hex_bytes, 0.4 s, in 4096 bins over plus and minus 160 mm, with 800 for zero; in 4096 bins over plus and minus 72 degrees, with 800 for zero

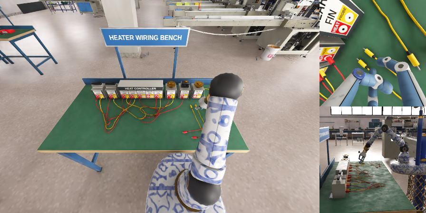R 324 663 586, -8 89 46, 17 47 -87, 26, tips 0 28 102, 15 9 146, -15 8 147. Base. Head 0 49. Camera 712, 0 75 66, 100 0 0

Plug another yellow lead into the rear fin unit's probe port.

80E7A990380080780ED22800800800800800800800800800800800800800800
